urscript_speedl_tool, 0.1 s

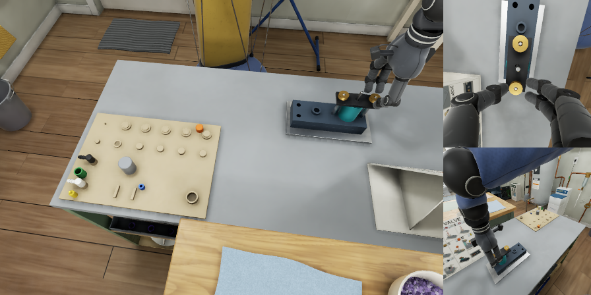R 411 557 467, 1 100 0, 10 0 99, 33, tips 0 -28 176, 15 27 178, -15 27 178. Base. Camera 704, -2 88 48, 100 2 0

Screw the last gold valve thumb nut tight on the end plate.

speedl(in_tool([0.002, -0.006, 0.001, 0.03, 0.00, -1.00]), a=5)
rq_move(210)
set_thumb([0.000, 0.035, -0.013])
set_index([0.000, -0.022, -0.013])
set_middle([0.000, -0.026, -0.013])
set_base([0.000, 0.000, 0.00])
